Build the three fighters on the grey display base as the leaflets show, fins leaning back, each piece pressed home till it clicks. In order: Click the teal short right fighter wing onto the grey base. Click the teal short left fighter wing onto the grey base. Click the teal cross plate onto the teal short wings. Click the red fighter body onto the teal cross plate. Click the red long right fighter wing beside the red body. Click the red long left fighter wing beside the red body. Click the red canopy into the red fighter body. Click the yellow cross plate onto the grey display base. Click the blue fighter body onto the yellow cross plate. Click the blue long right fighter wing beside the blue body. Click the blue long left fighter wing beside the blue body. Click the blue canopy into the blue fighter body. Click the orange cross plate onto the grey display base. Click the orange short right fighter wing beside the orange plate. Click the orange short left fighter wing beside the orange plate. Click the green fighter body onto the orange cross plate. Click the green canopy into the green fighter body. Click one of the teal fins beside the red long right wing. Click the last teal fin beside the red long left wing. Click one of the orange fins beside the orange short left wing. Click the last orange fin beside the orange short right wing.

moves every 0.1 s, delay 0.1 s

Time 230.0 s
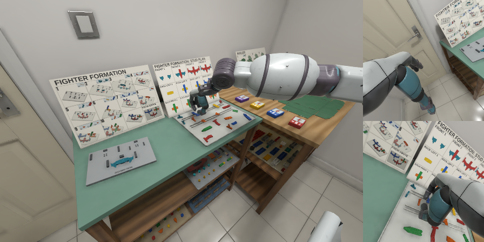C535 R525597403500600500452500588004t524541633i526577635m509554593e641537329 L380554258500600501556501417119t522514652i530370654m506370654e361540132 E466536

R543501536500499500500
R543500535
R542499535501499500500
R543500535
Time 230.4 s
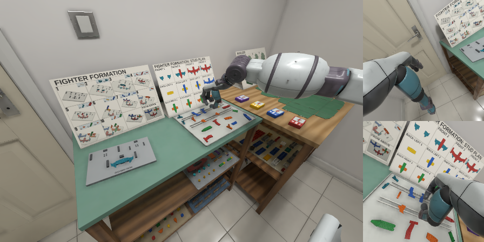C535 R543597417500600500450500587004t524541633i526577635m509554593e646540324 L380554258500600501556501417119t522514652i530370654m506370654e361540132 E466536

R542500536
R542501536500499500500
R542502536
R541504534
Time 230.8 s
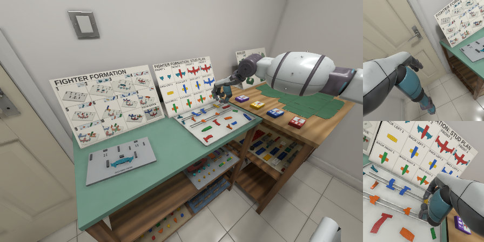C535 R561597432499600500449500586004t524541633i526577635m509554593e647541322 L380554258500600501556501417119t522514652i530370654m506370654e361540132 E466536

R538509531e496496504 Le500501500
R530514525
R521518518
R512521509
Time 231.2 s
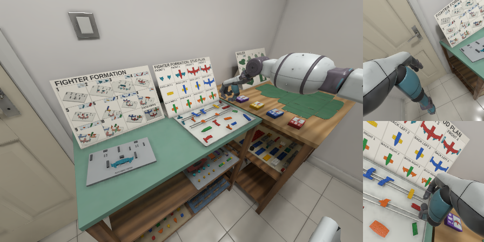C535 R575602444499600499449500586004t524541633i526577635m509554593e646541324 L380555258500600500556501417119t522514652i530370654m506370654e361541133 E466536

R505517504
R501509501
hold
hold
